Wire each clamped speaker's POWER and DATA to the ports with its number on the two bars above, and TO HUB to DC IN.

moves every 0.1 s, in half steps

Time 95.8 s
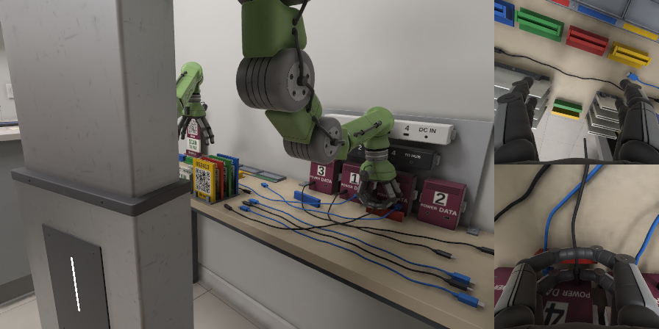C515 R603582457515599496431514571000t518495629i518504629m482510629r482490629e539523406 L451552550500600503589501454126t518574647i518426647m482426647r482574647e437519479

R510494505t501516487i500475478m500474480r500526480
R506494501t500506495i500488491m500485491r500515491
R504494500t500494500i500506499m500500499r500500499
R504494500t500489502i500513502m500506502r500494502
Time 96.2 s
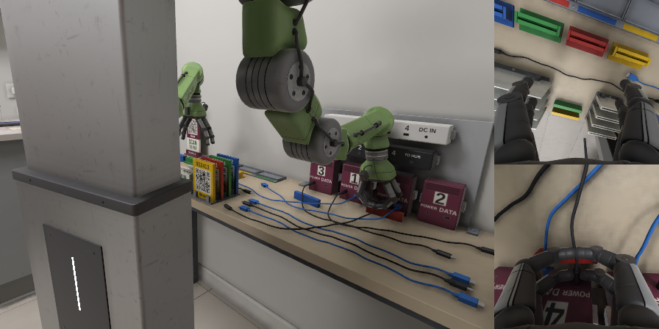C515 R603582457516599497430514571000t518493629i518504628m482511629r482489629e538523405 L451552550500600502589501454126t518574647i518426647m482426647r482574647e437519479

R504494500t500489502i500515502m500507501r500494501
R500490496500500502500t500492502i500511502m500506501r500494501
R487472485501498508500t500498501i500504501m500503501r500498501
R474454474503494512500t500501500i500499500m500500501
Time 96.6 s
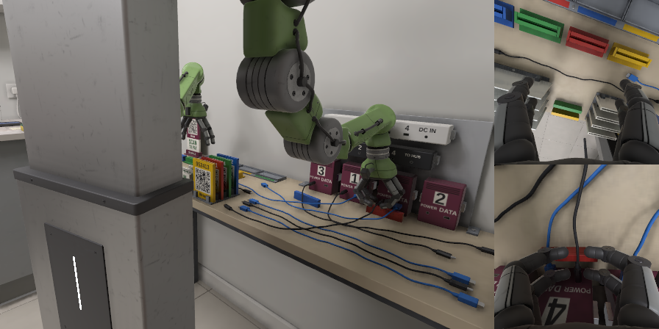C515 R603579456514599497430512570021t518482631i518519631m482518631r482483631e538522404 L451552551500600502589501454126t518574647i518426647m482426647r482574647e437519479

R445454467506480518500m500499500r500501500
R419466465506464522500e465492463
R406480478501452516500e455492466 Le500496500
R403490496501446506500
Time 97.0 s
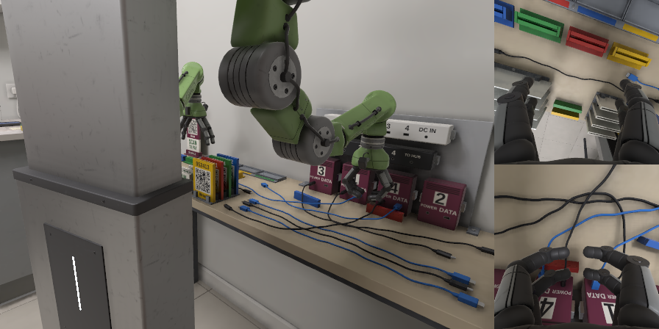C515 R590572451503600502417501556017t518483631i518517631m482517631r482483631e531521397 L451552550500600502589501454126t518574647i518426647m482426647r482574647e437518479

R402496507498444502500
R403496513498444502500
R401498517500444502500
R403500517500444502500
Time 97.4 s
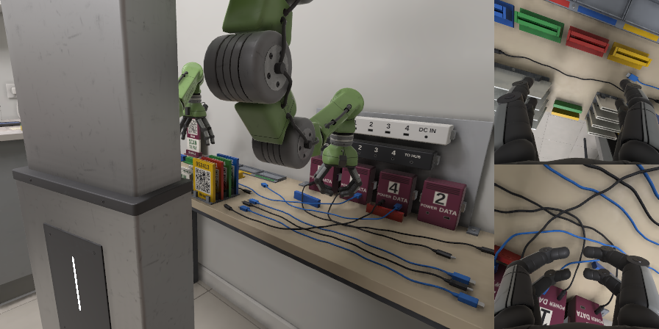C515 R566571453501600502401501513017t518483631i518517631m482517631r482483631e521522390 L451552550500600502589501454126t518574647i518426647m482426647r482574647e437519479

R403500518500444502500
R403500520500444502500
R406502522500444502500
R406504522500444502500
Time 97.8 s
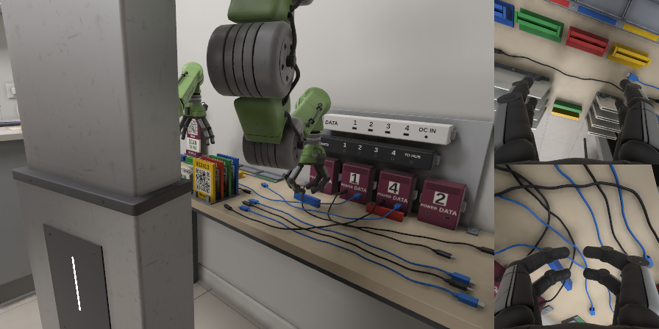C515 R545571458500600501404500471017t518484631i518517631m482517631r482483631e516521386 L451552550500600502589501454126t518574647i518426647m482426647r482574647e437519479

R406510522500444502500
R410516522500444502500
R422526521500450502500
R437534518502460502500
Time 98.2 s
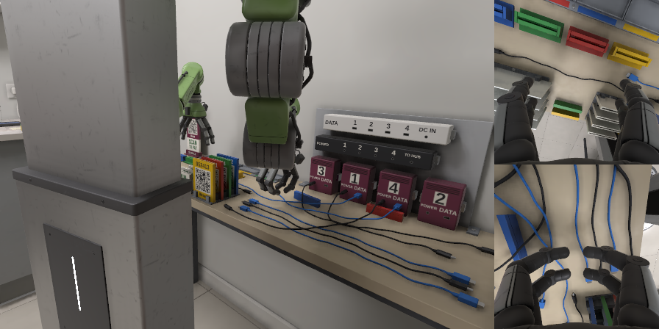C515 R526575463500600500424500435017t518484631i518517631m482517631r482483631e515522386 L451552550500600502589501454126t518574647i518426647m482426647r482574647e437519479

R459538510502474502500
R478536504502486502500
R492524501500494502500
hold
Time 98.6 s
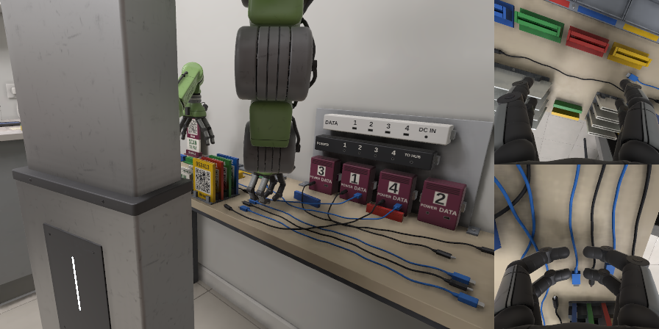C515 R520582464499600500433500426017t518484631i518517631m482517631r482483631e515524387 L451552550500600502589501454126t518574647i518426647m482426647r482574647e437519479

R502502498
hold
hold
R500498498
R500500498t500497500i500503500m500503500r500497500
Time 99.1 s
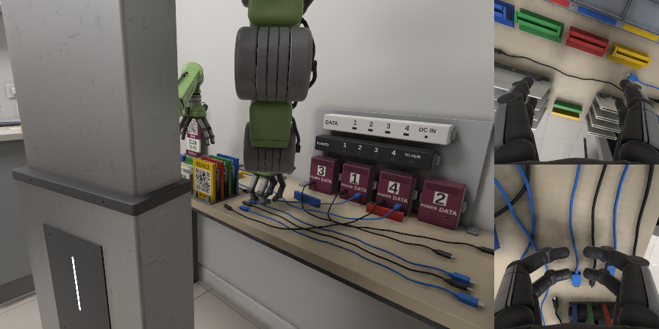C515 R520583464499600501433500426017t518483631i518517631m482517631r482483631e515524387 L451552550500600502589501454126t518574647i518426647m482426647r482574647e437519479

R502506498502502500500t500495500i500505500m500504500r500496500
R502514498i500504500r500496500
R502518498
R502516498
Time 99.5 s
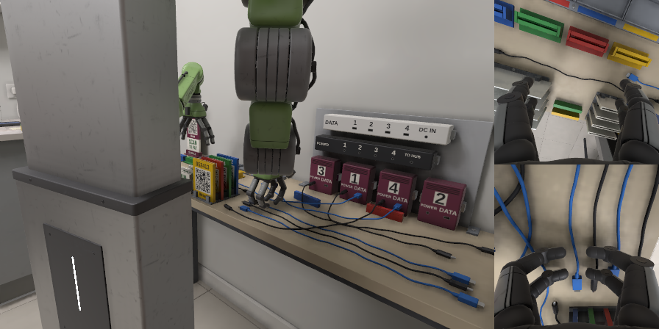C515 R521586464499600501433500426026t518479631i518521631m482521631r482479631e515525386 L451552550500600502589501454126t518574647i518426647m482426647r482574647e437519479

R502512498
R498508500
R492504505
R489502509
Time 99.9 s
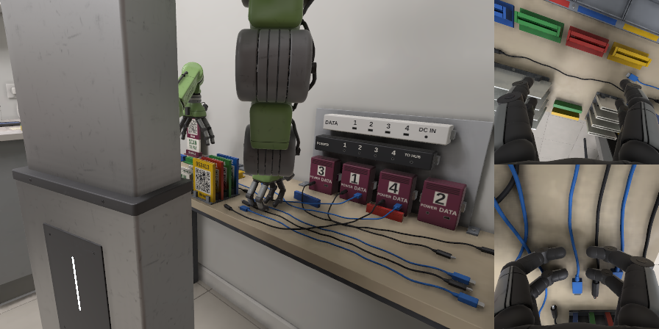C515 R520588465499600501433500426027t518479631i518521631m482521631r482479631e515525387 L451552550500600502589501454126t518574647i518426647m482426647r482574647e437519479

R485500511
R485500511
R485498513
R487498511
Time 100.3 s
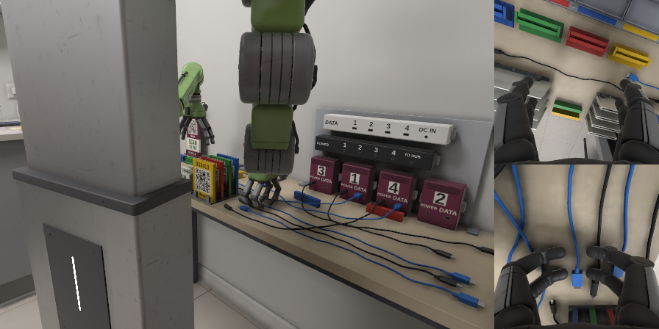C515 R517588468499600501433500426027t518479631i518521631m482521631r482479631e515526390 L451552550500600502589501454126t518574647i518426647m482426647r482574647e437519479

R492500505
R498502500
hold
R500500498
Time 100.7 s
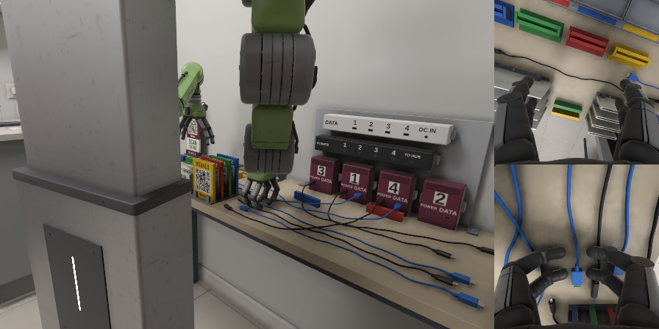C515 R516588469499600501433500426027t518479631i518521631m482521631r482479631e514526390 L451552550500600502589501454126t518574647i518426647m482426647r482574647e437519479

hold
hold
hold
hold
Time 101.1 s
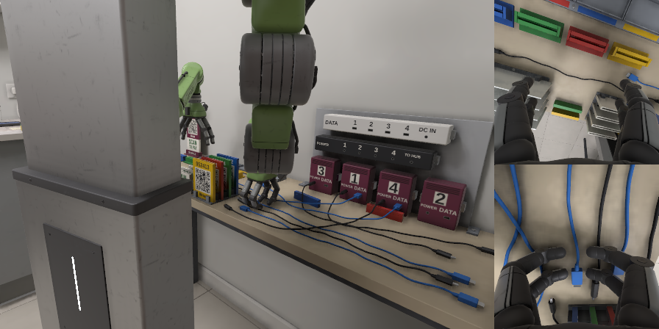C515 R516588469499600501433500426026t518479631i518521630m482521631r482479631e514526390 L451552550500600502589501454126t518574647i518426647m482426647r482574647e437519479

Ri500501500
hold
hold
hold
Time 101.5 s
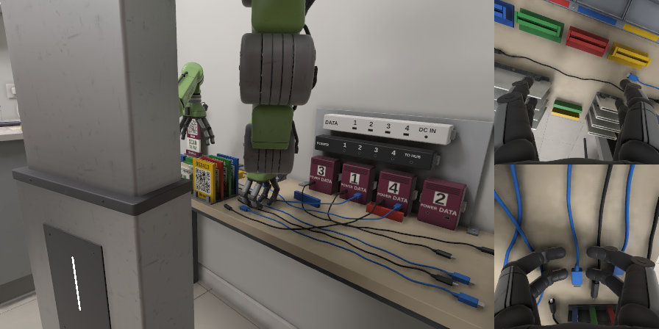C515 R516588469499600501433500426027t518478631i518521630m482521631r482479631e514526390 L451552550500600502589501454126t518574647i518426647m482426647r482574647e437519479

Rm500501499
Rt500502500i500499501m500498500r500502500
Rt500505500i500496500m500495500r500505500
Rt500505500i500495500r500505500
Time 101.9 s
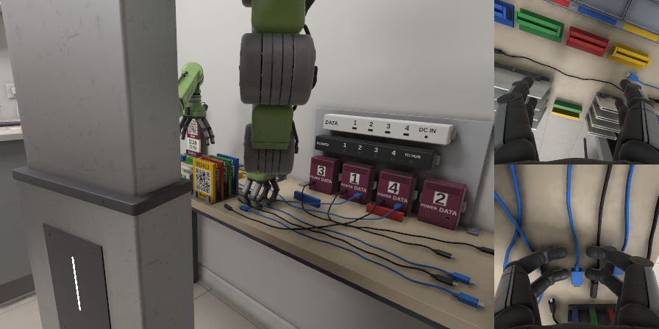C515 R516588469499600501433500426022t518482631i518520631m482518631r482482631e514526390 L451552550500600502589501454126t518574647i518426647m482426647r482574647e437519479

Rt500504500i500495500m500495500r500505500
Rt500503500i500495500m500495500r500505500
Ri500495500m500495500r500505500
Rt500503500i500495500m500500499r500500499
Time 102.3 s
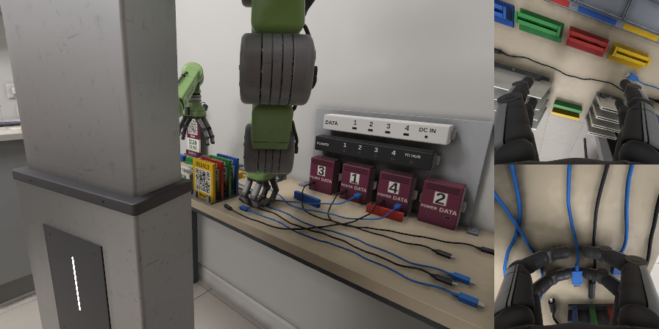C515 R516588469499600501433500426014t518485631i518515630m482515631r482485631e514526391 L451552550500600502589501454126t518574647i518426647m482426647r482574647e437519479

Rt500503500i500495500m500500499r500500499
Rt500504500i500495500
Rt500504500i500495500
Rt500504500i500495500
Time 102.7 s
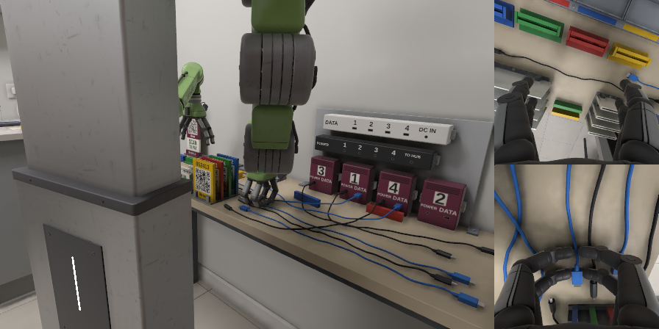C515 R516588469499600501433500426004t518490631i518510631m482516630r482484631e514526391 L451552550500600502589501454126t518574647i518426647m482426647r482574647e437519479

Rt500504500i500495500
Ri500495500
Rt500504500i500499500
Rt500504499
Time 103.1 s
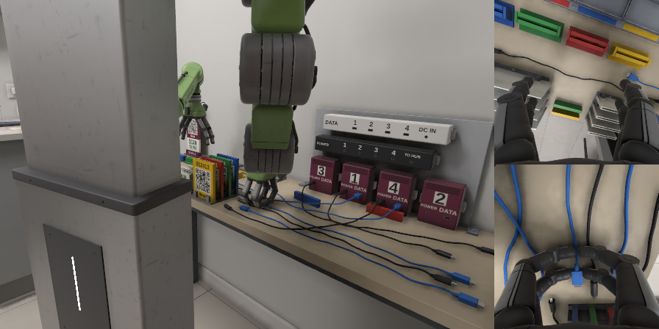C515 R516588469499600501432500426000t518493632i518509632m482516630r482484631e514526391 L451552550500600502589501454126t518574647i518426647m482426647r482574647e437519479

Rt500505499
Rt500502498i500494497m500496499r500504498
Rt500510492i500481488m500483491r500517490
Rt500517485i500472477m500473481r500527481
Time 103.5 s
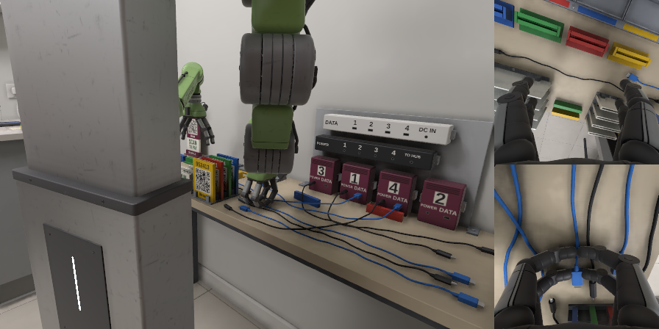C515 R516588469499600501433500426000t518494631i518507631m482514630r482486630e514526391 L451552550500600502589501454126t518574647i518426647m482426647r482574647e437519479

Rt500520482i500469472m500470476r500530476
Ri500470473m500471477
Rt500519484i500470474
Rt500517486i500473476
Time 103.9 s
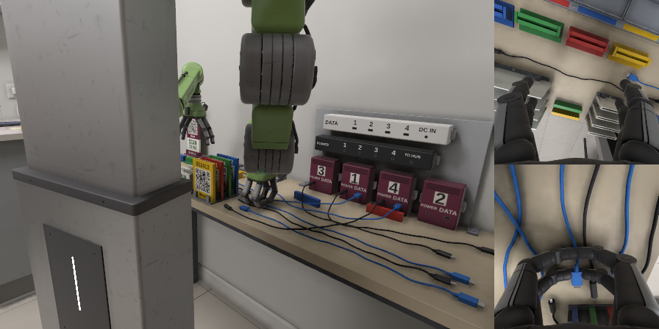C515 R516588469499600501433500426000t518496628i518505629m482514630r482486630e514526390 L451552550500600502589501454126t518574647i518426647m482426647r482574647e437519479

hold
hold
R504470498500504500500
R508444497500510500500
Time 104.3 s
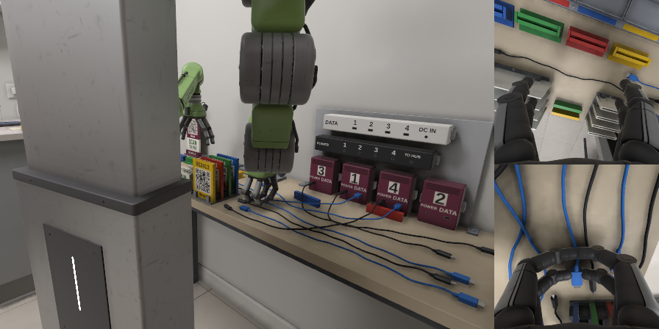C515 R516584469499600502431500428000t518496629i518505629m482514630r482486630e515525390 L451552550500600502589501454126t518574647i518426647m482426647r482574647e437519479

R522442498500528500500
R536456495500546500500
R542466496500556500500
R542476496500558500500
